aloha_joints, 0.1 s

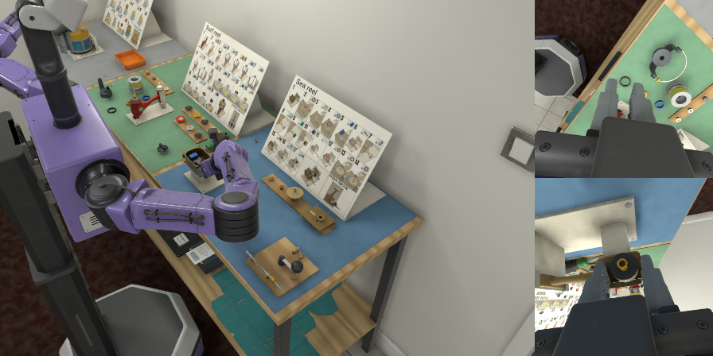R joints 102 51 65 123 -49 -41 144, 388 -17 95, -9 70 -71, -99 -12 0, 39. L joints 77 128 118 90 -30 -137 140, 168 696 255, 0 0 -100, 84 54 0, 17. Torso joints 715. Base. Camera -10 -1050 1043, 38 64 -67, 86 -51 0
[1.345, 2.227, 2.055, 1.570, -0.526, -2.384, 2.443, 0.19, 1.786, 0.889, 1.131, 2.146, -0.850, -0.720, 2.515, 0.41, 0.715, 0.000, 0.000, 0.000]

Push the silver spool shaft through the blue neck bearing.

[1.345, 2.230, 2.056, 1.573, -0.525, -2.385, 2.444, 0.19, 1.862, 1.055, 1.129, 2.191, -0.737, -0.881, 2.469, 0.41, 0.715, 0.000, 0.000, 0.000]
